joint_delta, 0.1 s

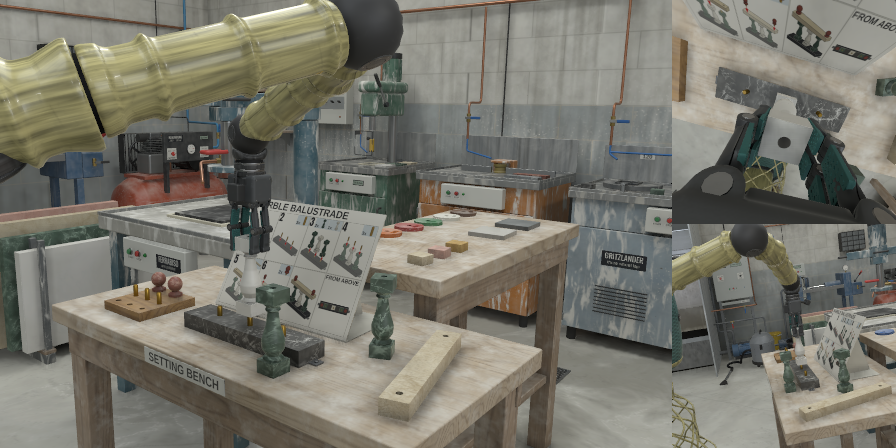R joints 111 34 61 107 -77 -69 71, 709 -88 980, -1 0 -100, -9 -100 0, 46. Torso joints 691. Base. Camera -280 -959 1271, 82 54 -19, 55 -83 1

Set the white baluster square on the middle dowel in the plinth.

R493499497501494507504490 B500500500
